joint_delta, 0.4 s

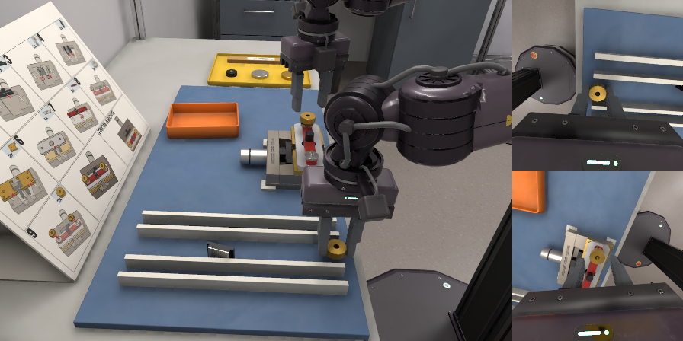R joints 4 -1 -35 89 33 -93 68, 420 -43 118, 0 0 -100, -92 -40 0, 43. L joints -8 6 4 89 -34 -79 -59, 391 244 40, 0 0 -100, 100 1 0, 27. Torso joints 945. Base. Camera 490 641 450, 3 -81 -59, -100 -5 2

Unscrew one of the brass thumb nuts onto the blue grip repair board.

R500500500499500500500500 L505512488478507521499473 B500500500
